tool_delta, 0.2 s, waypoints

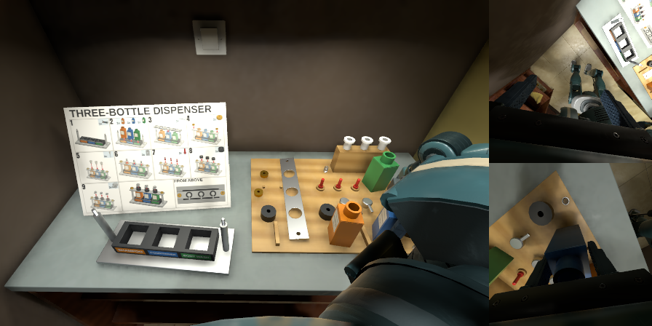R 362 465 323, 0 100 0, -35 0 -94, 58. L -381 7 17, 0 100 0, 82 0 58, 110. Base. Head -35 41. Camera 549, 0 66 75, 100 0 0

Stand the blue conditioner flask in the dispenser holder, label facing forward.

R500500500500500500487 L500500500 B500500500 E501500
